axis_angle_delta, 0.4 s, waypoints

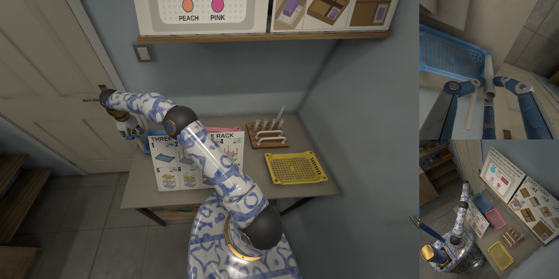R 554 437 177, 15 6 -99, 22 97 9, 15, tips 0 -16 146, 14 8 146, -12 7 146. Base. Camera 13 140 787, 59 -9 -80, -15 -99 0

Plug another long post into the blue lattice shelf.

position: 0.0 0.0 -0.1; gripper: 3.1; thumb: 0.0 -0.9 0.0; index: 0.8 0.4 0.0; middle: -0.9 0.5 0.0
base: 0.0 0.0 0.0
